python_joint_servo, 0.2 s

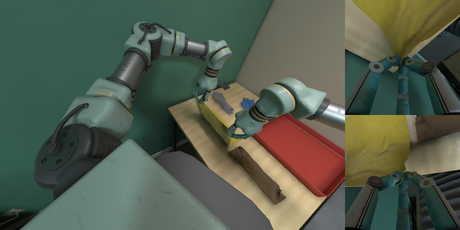R joints 93 18 -92 106 -118 94 40, 446 15 156, 2 16 -99, -94 -35 -8, 0, tips 0 -8 148, 5 5 148, -6 5 148. L joints 104 32 -113 82 -104 102 -116, 536 228 157, -15 6 -99, -63 -78 5, 0, tips 0 6 148, 8 -6 149, -7 -3 148. Torso joints 361. Base. Camera 86 50 591, 49 41 -77, 64 -77 0
right.servo_j([1.616, 0.315, -1.609, 1.858, -2.053, 1.640, 0.693])
right.gripper.move(0.000)
right.move_thumb(0.000, -0.008, 0.148)
right.move_index(0.005, 0.005, 0.148)
right.move_middle(-0.006, 0.005, 0.148)
left.servo_j([1.810, 0.566, -1.969, 1.439, -1.819, 1.788, -2.018])
left.gripper.move(0.000)
left.move_thumb(0.000, 0.006, 0.148)
left.move_index(0.008, -0.006, 0.149)
left.move_middle(-0.007, -0.003, 0.148)
torso.move(0.361)
base.move(0.000, 0.000, 0.000)

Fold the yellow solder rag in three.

right.servo_j([1.576, 0.298, -1.614, 1.908, -2.084, 1.627, 0.771])
right.gripper.move(0.003)
right.move_thumb(0.000, 0.005, 0.141)
right.move_index(-0.010, -0.006, 0.138)
right.move_middle(0.009, -0.005, 0.137)
left.servo_j([1.795, 0.582, -2.001, 1.491, -1.828, 1.803, -2.004])
left.gripper.move(0.001)
left.move_thumb(0.000, -0.006, 0.141)
left.move_index(-0.009, 0.005, 0.138)
left.move_middle(0.009, 0.005, 0.138)
